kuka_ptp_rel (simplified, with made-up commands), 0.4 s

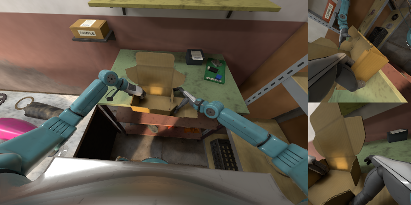R joints 31 42 -53 98 60 -18 52, 493 -83 827, -2 84 -54, 100 1 -2, 96, tips 15 -36 106, 21 130 107, 4 131 108. L joints 37 27 -33 94 62 -72 -62, 506 129 821, 26 1 -97, -3 100 1, 16, tips 8 -30 124, 18 -60 123, 4 -62 123. Torso joints 298. Base. Head 4 57. Camera 141 5 1339, 54 4 -84, 7 -100 0

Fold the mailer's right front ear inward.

R: PTP_REL {A1 3.69, A2 0.16, A3 -5.24, A4 1.30, A5 0.81, A6 -0.54, A7 2.11}
L: PTP_REL {A1 0.03, A2 0.00, A3 -0.01, A4 0.04, A5 -0.01, A6 -0.03, A7 0.06}
L: GRIP(1.0)
